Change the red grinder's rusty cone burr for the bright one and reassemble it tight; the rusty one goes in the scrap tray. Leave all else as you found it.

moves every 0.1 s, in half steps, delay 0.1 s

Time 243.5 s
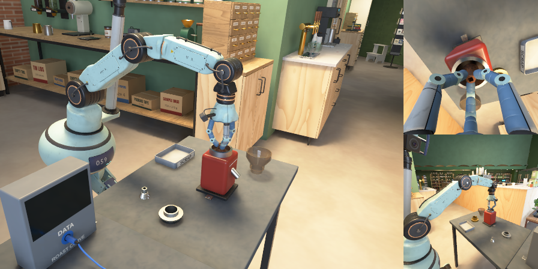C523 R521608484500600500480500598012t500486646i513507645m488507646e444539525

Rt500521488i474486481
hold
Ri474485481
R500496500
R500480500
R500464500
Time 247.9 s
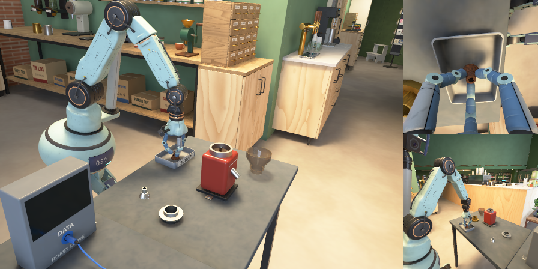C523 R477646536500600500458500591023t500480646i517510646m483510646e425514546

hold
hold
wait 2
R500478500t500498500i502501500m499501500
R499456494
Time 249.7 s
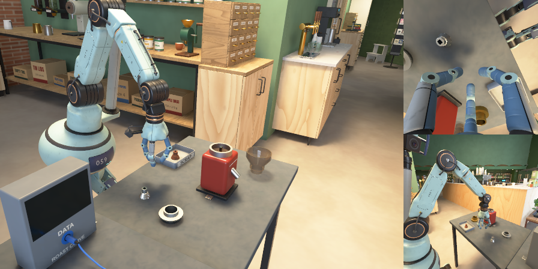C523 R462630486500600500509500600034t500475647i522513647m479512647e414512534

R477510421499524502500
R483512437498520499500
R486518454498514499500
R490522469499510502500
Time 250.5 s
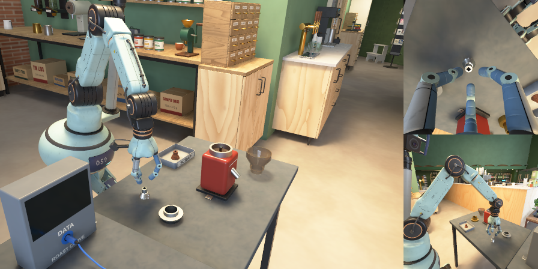C523 R457635467500600500529500596034t500475647i522513647m479512647e416518522

hold
R501516498
R503532495
R505542493
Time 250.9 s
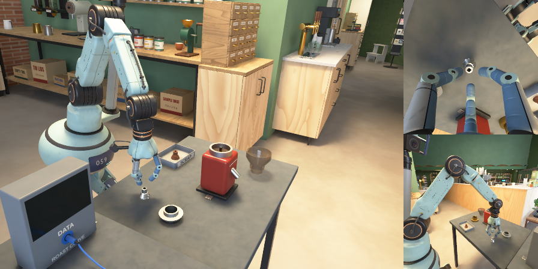C523 R457637467500600500529500596034t500475647i522513647m479512647e417519522

R505540493
R501532498
R500522500
R500512500
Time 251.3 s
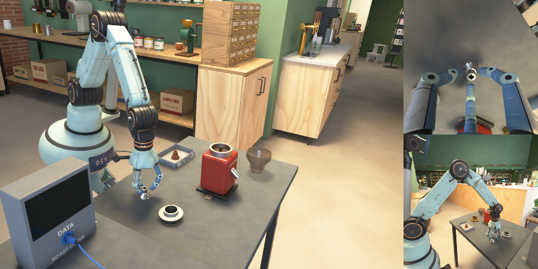C523 R457645466500600500529500596034t500475647i522513647m479512647e420523518

hold
R500500500
hold
Rt500506500i495497500m506497500
Rt500512500i490494500m511494500
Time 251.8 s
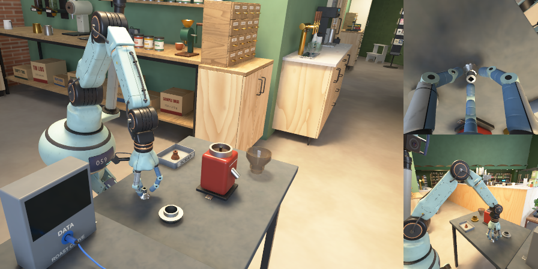C523 R457646466500600500529500596032t500476647i521513647m479512647e420523517

Rt500512500i490494500
Rt500503499i496497498m505497498
Rt500508495i488493493m512493492
Rt500514492i482489488m519489487
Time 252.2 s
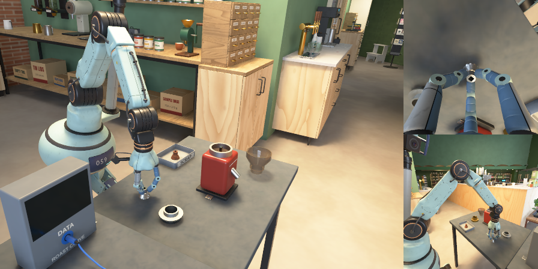C523 R457646466500600500529500596016t500484647i515508647m487508647e420523517

Rt500515492i481490489
Rt500515492i480490488m519489488
Rt500515492i479489487m520488487
Rt500516492
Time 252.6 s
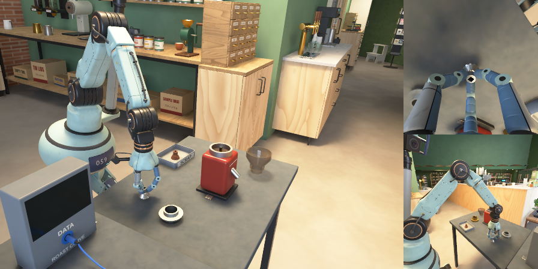C523 R457646466500600500529500596013t500486645i513507646m488507646e420523517

Ri479489486m521488486
R502496501t500517491i478488486m522488486
R506478502i478488485m522487485
R512458504t500517490i477487484m523487484
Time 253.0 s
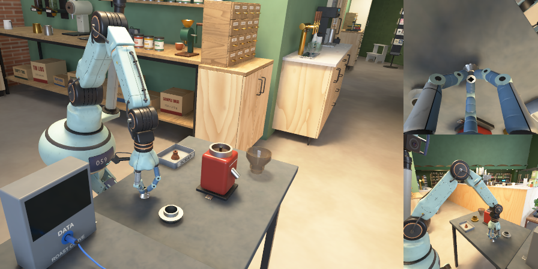C523 R458645466500600500529500596012t500486645i513507645m488507646e420523517

R529442508t500518490
R547432513t500519489i475486483m525486483
R561430518t500520488i474486481m526485481
R568430518500498500500
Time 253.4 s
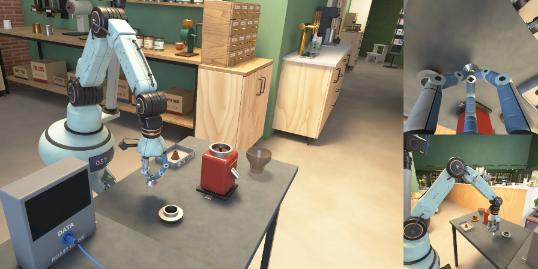C523 R467630469500600500529500596012t500486645i513507645m488507645e419519523

R571432520
R573434522
R576434521
R576436521501498498500
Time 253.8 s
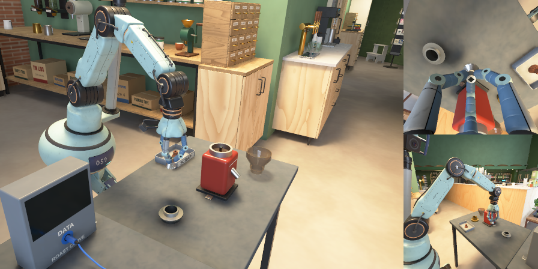C523 R481617473500600499528501596012t500486645i513507645m488507645e422519526

R579438523
R579440523
R582444523
R583446524500498500500
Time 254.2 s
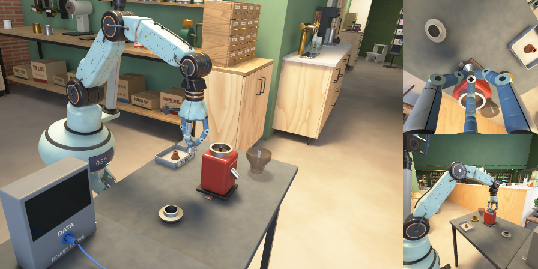C523 R498604478500600500528500596012t500486645i513507645m488507645e427522527

R580454522
R576464521
R563484518
R553504515
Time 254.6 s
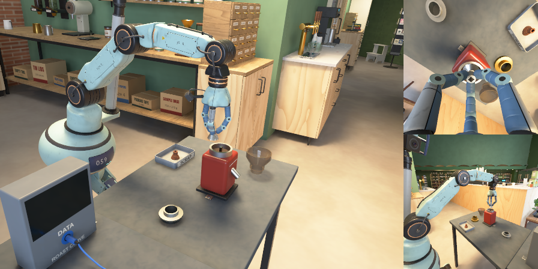C523 R515594483500600500527500596012t500486645i513507645m488507645e438532526

R530520509
R512530504500498497500
R503530500
R500524500
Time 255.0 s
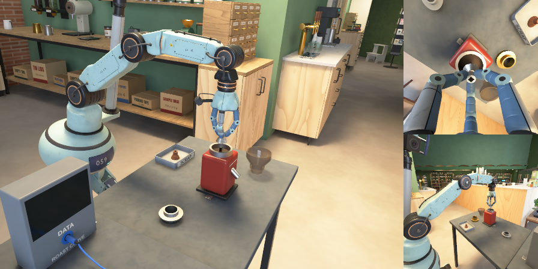C523 R521599484501600500526500597012t500486645i513507645m488507645e444538525

R500514500
R500504500
hold
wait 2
R500500500500502500500
